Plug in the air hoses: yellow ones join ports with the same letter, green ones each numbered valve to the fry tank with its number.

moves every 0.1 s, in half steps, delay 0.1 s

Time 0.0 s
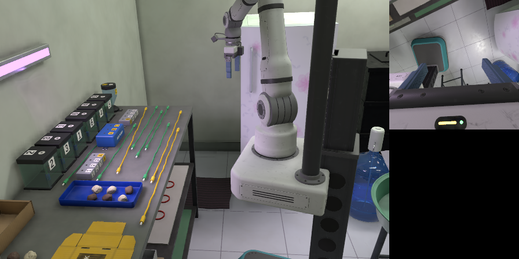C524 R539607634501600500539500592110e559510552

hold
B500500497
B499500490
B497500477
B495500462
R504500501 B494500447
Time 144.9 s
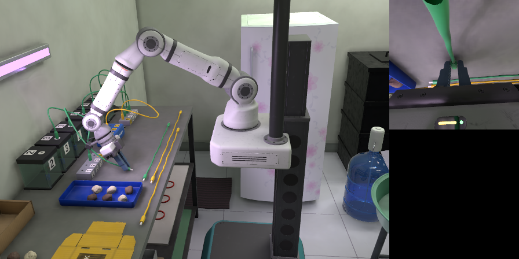C524 R425677557546589494512500599012e458554573

hold
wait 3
R495476497501502504500
R486456494501506510500
R471452487504512522500
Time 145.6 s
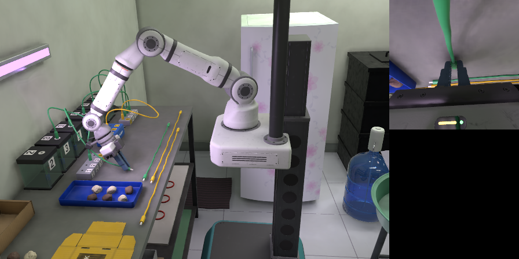C524 R424674557545589494513500599011e460551573

R460466482506518529500
R450476479507520533500
R446478480507522533500
R447478482509522533500
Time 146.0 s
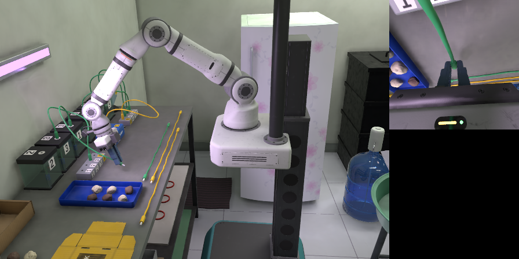C524 R416668553525597494525500597011e465544572

R447478482512522534500
R445478482514520534500
R445480482514520534500
R446484486515520531500
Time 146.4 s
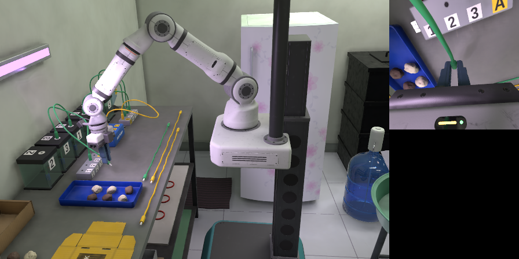C524 R405664549502600500539500592011e469541568

R447488488515520531500
R450490491518520532500
R452492493519522532500
R457494496519522530500
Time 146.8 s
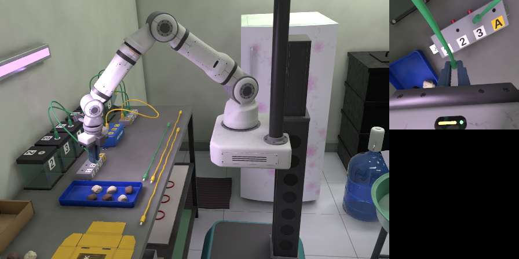C524 R394661547481597512551500586011e470541563

R460496497521520529500
R465496500523520529500
R469494501523520529500
R476492505525518528500
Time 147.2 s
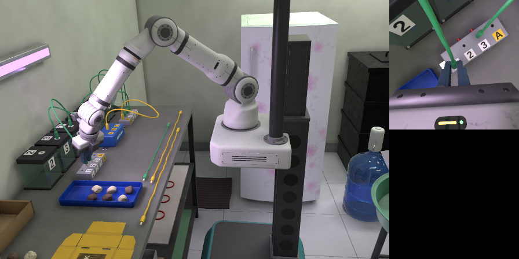C524 R386660546465589529563500578011e469545557

R481490505525516528500
R485498504524516526500
R489510505523514523500
R495520504515508515500
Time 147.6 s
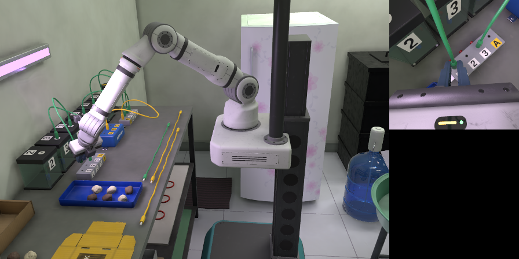C524 R383659547454577545570500571011e469549552

R499520502
R501512502502500501500
R500506500
hold
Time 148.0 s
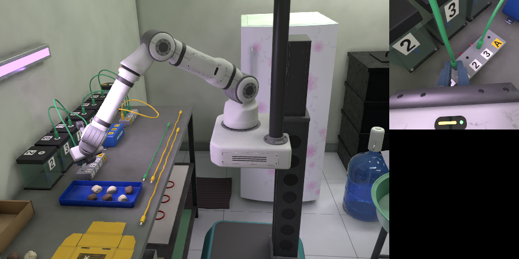C524 R382663547451570552572500569011e467554548

hold
hold
R501502504
R502506506
R501510504
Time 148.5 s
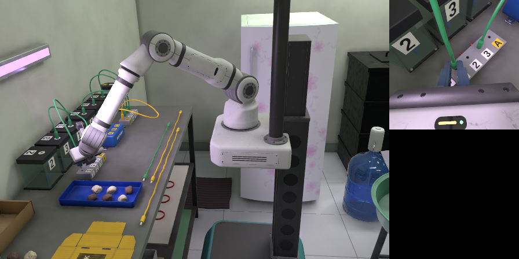C524 R382663548451570552572500569011e466554549

R501512502
R500512500
R500514500
R500520500498500499500
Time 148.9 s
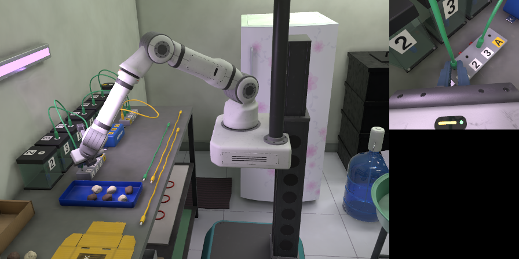C524 R382666548451570552572500569011e466556548

R500526500497502497500
R499532502496502495500
R499536502496500495500
R499538502
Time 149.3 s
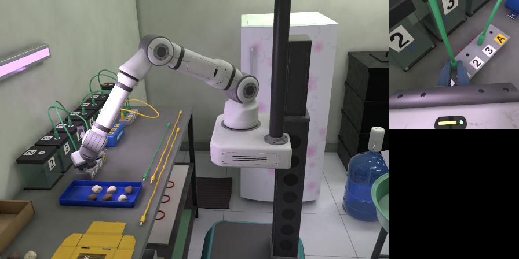C524 R382669548452571551573500568011e464558548

R501534502
hold
hold
R501522502496500495500
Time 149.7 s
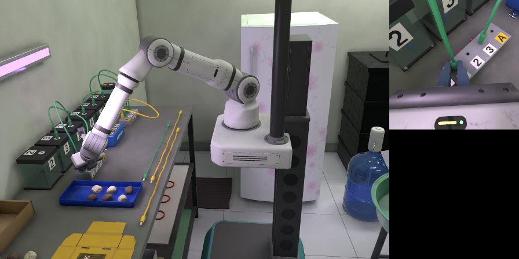C524 R382669548451570552573500568011e464559547

R501510502497500497500
R501502502499500498500
R501496502500500500500
R501494502
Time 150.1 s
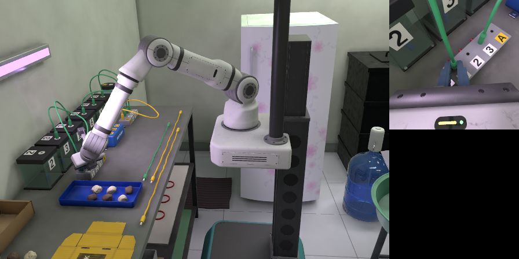C524 R382669548451570552573500569011e465558548

hold
hold
R501494502502500501510
hold
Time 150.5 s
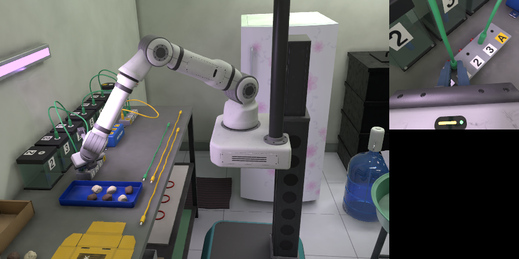C524 R382669548451571552573500569011e465558548

hold
hold
R507494494
R515478485
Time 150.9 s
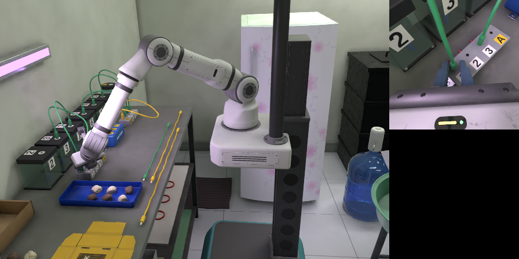C524 R382668548451570552573500569021e465557548

R526468480495502497500
R538468481487506491500
R543482492481510483500
R544498502475514478500
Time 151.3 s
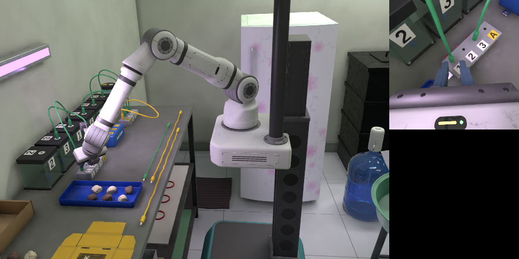C524 R389663545457576549575500566021e470550548

R542512509471516477500
R544514510471516477500
R546510508469516478500
R549506505469516480500
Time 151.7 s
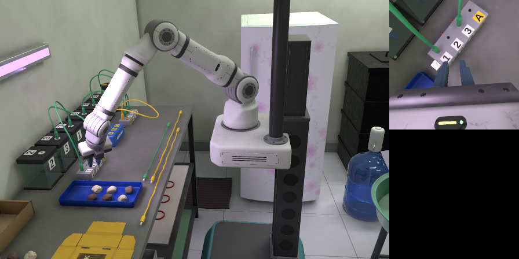C524 R398665546475590536582500557021e471545555

R549504503467516480500
R551504502469516480500
R549504503468516482500
R549506503468516484500
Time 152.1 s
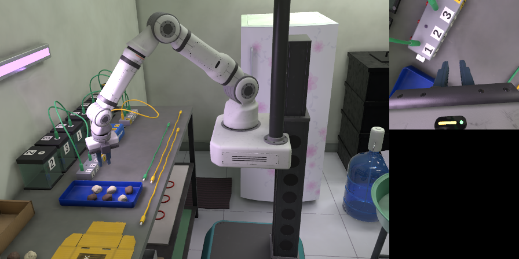C524 R408666547491598517588500548021e472540561

R549504505467518485500
R549504503467518485500
R547504503467518487500
R544504502467518487500
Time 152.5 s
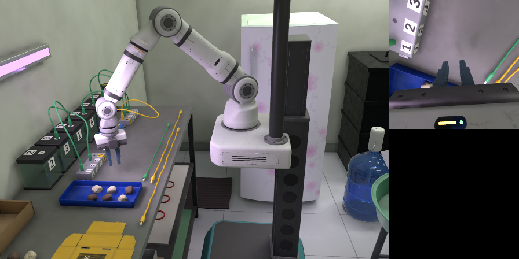C524 R418667548501600495593500536021e473536569

R544504500466520489500
R543504498466520491500
R543506498466520491500
R543506498467522493500
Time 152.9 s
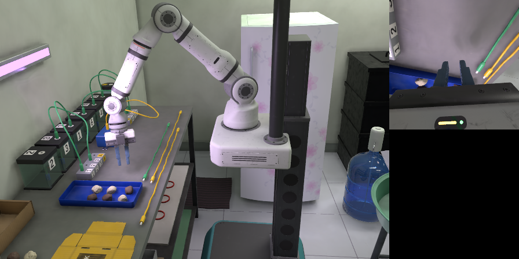C524 R427668548506596472597500523021e474534575

R541504499465522493500
R541502499465522495500
R541500499466522497500
R543498498466522499500
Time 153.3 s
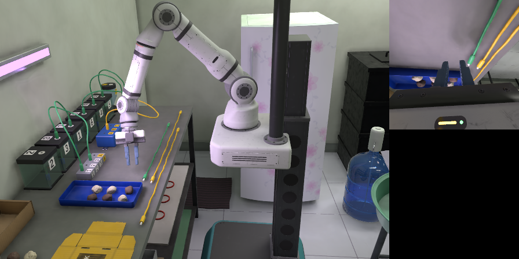C524 R435668548504586450600500508021e473534582

R544496500467524501500
R542498501467524501500
R535508498473520501500
R523520492482514501500
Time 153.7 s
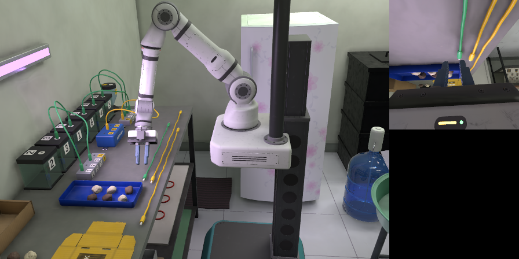C524 R444668548494574433600500492021e471535588

R511524487490508501500
hold
R501504498
hold
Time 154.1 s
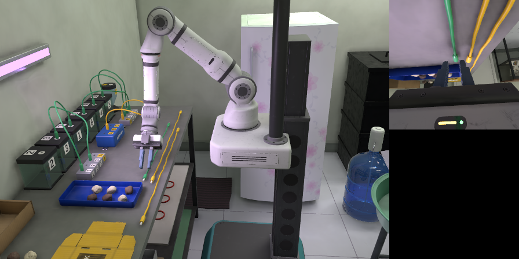C524 R445671546492571430599500488021e468539588

hold
R501510487500498500500
R504520476
R502526470
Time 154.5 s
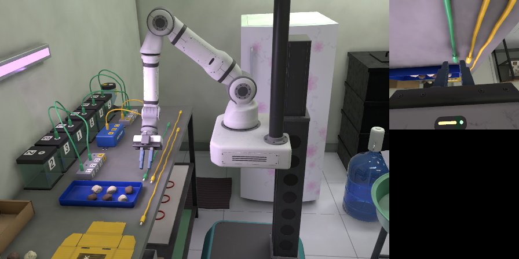C524 R445673544492570430599500489021e467540586

R499524475
R499518482
R501512487
R500506494
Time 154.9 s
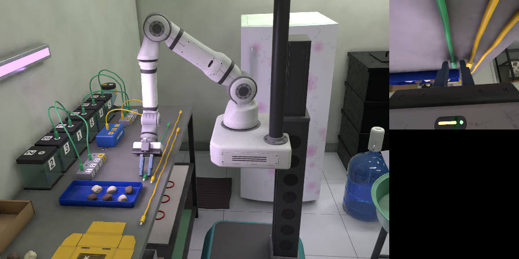C524 R445677540492571430599500489021e464544583

R499502498
hold
R499500498500500500479
hold
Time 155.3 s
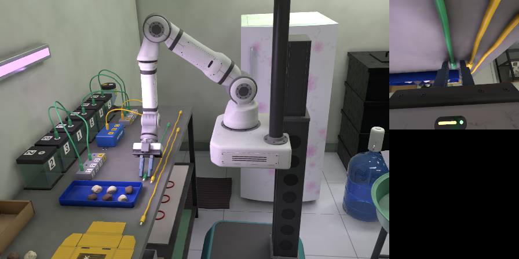C524 R445678540492571429599500489019e464544583

hold
hold
hold
hold
R505478495502496501500
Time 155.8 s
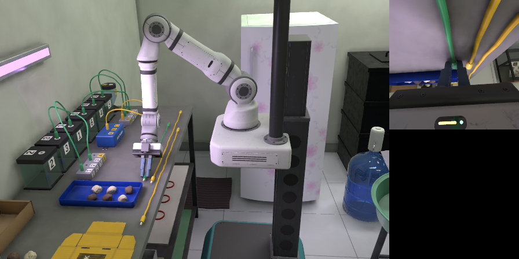C524 R445678540492571429599500489011e464544583

R512456484506492500500
R523444464512482499500
R531448448518476499500
R531458439521470500500
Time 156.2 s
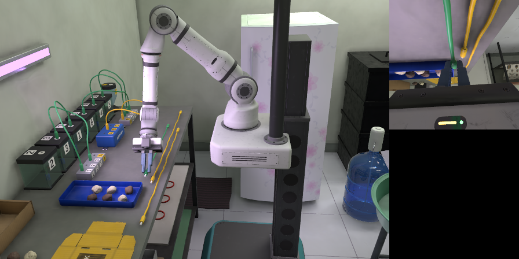C524 R449668534500576435600500500011e474534577

R527466440523468500500
R514472446523468502500
R496474451524468504500
R477476463524468506500
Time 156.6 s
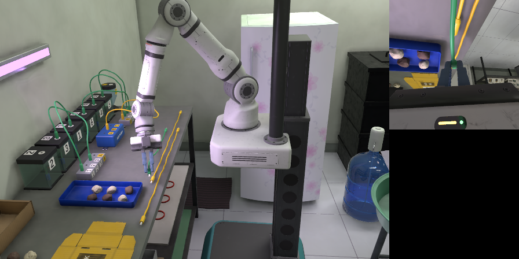C524 R452663524510584447598500519011e482529569

R460478476525470507500
R443478489526472509500
R431478499528474511500
R420478510530476512500
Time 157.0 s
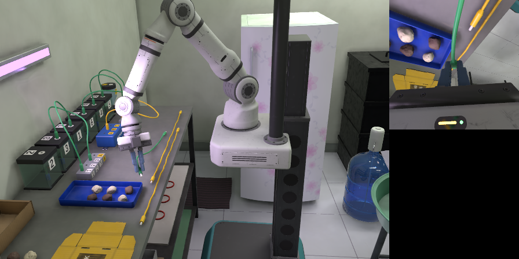C524 R443658519514593465592501539011e485528564

R415480516529476515500
R410480519529478515500
R408478522528478517500
R407478524528478519500
